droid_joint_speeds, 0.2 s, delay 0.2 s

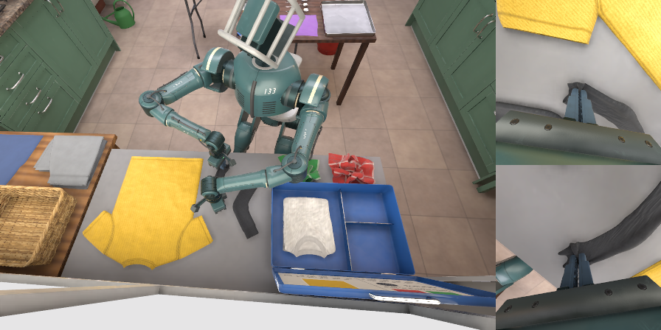R joints 92 29 -102 118 86 -79 4, 356 -67 794, 1 0 -100, 100 -8 1, 5. L joints 88 9 -97 67 -89 81 20, 532 10 795, 1 -1 -100, -62 -78 0, 3. Torso joints 278. Base. Camera 716 290 1725, -39 -24 -89, -44 90 -5

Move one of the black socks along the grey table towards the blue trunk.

[0.12, 0.03, 0.12, 0.01, 0.17, -0.11, -0.05, 0.94, 0.12, 0.01, 0.06, 0.12, 0.06, 0.11, 0.09, 0.99, 0.000, 0.000, 0.000, 0.00]
